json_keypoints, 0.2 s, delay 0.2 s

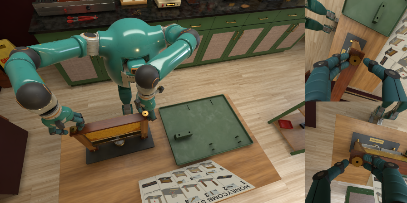R 508 -330 1171, 0 1 -100, -29 96 1, 34, tips 0 -26 146, 12 25 146, -12 25 146. L 506 -31 1170, 1 -1 -100, 93 37 1, 33, tips 0 26 145, 12 -25 146, -12 -24 146. Base. Camera 789 -107 1742, -50 18 -85, 25 97 6
{"right": {"points": [508.3, -330.7, 1291.4, 515.5, -355.8, 1171.3, 500.1, -304.3, 1171.6], "thumb": [0.0, -26.0, 145.7], "index": [11.5, 24.6, 146.5], "middle": [-11.5, 25.0, 146.3]}, "left": {"points": [505.2, -30.7, 1290.1, 531.2, -21.6, 1170.3, 481.7, -41.3, 1169.9], "thumb": [0.0, 25.8, 144.9], "index": [11.5, -25.0, 146.4], "middle": [-11.5, -24.2, 146.1]}, "base": [0.0, 0.0, 0.000]}

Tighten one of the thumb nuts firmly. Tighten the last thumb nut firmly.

{"right": {"points": [509.0, -329.1, 1290.5, 534.1, -338.0, 1170.4, 484.0, -318.6, 1170.6], "thumb": [0.0, -25.9, 145.7], "index": [11.5, 24.7, 146.4], "middle": [-11.5, 25.1, 146.2]}, "left": {"points": [504.2, -30.8, 1288.2, 512.9, -5.6, 1168.2, 497.2, -56.9, 1168.3], "thumb": [0.0, 26.2, 144.9], "index": [11.5, -25.1, 146.4], "middle": [-11.5, -24.3, 146.0]}, "base": [0.1, -0.2, 0.000]}
